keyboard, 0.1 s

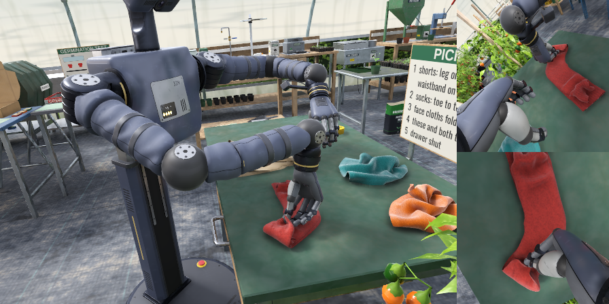R 109 460 644, -55 68 -48, 51 73 46, 0, tips 13 49 124, 22 48 125, 4 52 128, -13 47 121, -28 49 110. L 252 353 892, 0 100 -9, 5 9 100, 61, tips 15 -9 124, 21 -85 125, 4 -85 125, -13 -85 122, -27 -87 109. Base. Camera 1317, -3 38 92, 100 9 0

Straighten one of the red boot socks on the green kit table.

R> d1 f1 w1 k1 j1
